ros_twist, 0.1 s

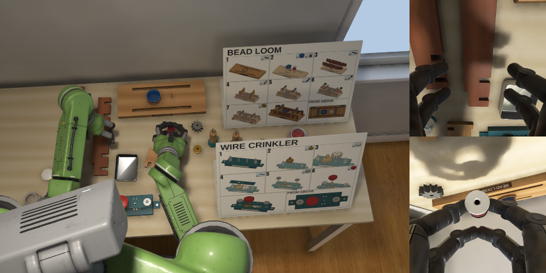R 539 -20 80, 78 9 -62, 0 99 15, 17, tips 18 -16 146, 18 17 146, -18 5 141, -18 -6 142. L 484 213 81, 0 0 -100, 14 -99 0, 70, tips 18 43 146, 18 -43 147, -18 -43 147, -18 43 147. Base. Camera -25 -194 1469, 37 4 -93, 12 -99 0

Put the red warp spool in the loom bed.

right_twist: {linear: {x: 0.046, y: 0.003, z: 0.012}, angular: {x: 0.83, y: 0.12, z: -0.77}}
right_gripper: {position: 0.003}
right_thumb: {thumb_x: 0.000, thumb_y: 0.000, thumb_z: 0.000}
right_index: {index_x: 0.000, index_y: 0.000, index_z: 0.000}
right_middle: {middle_x: 0.000, middle_y: 0.000, middle_z: 0.000}
right_ring: {ring_x: 0.000, ring_y: 0.000, ring_z: 0.000}
left_twist: {linear: {x: 0.000, y: 0.000, z: 0.000}, angular: {x: 0.00, y: 0.00, z: 0.00}}
left_gripper: {position: 0.071}
left_thumb: {thumb_x: 0.000, thumb_y: 0.000, thumb_z: 0.000}
left_index: {index_x: 0.000, index_y: 0.000, index_z: 0.000}
left_middle: {middle_x: 0.000, middle_y: 0.000, middle_z: 0.000}
left_ring: {ring_x: 0.000, ring_y: 0.000, ring_z: 0.000}
cmd_vel: {linear: {x: 0.000, y: 0.000}, angular: {z: 0.00}}
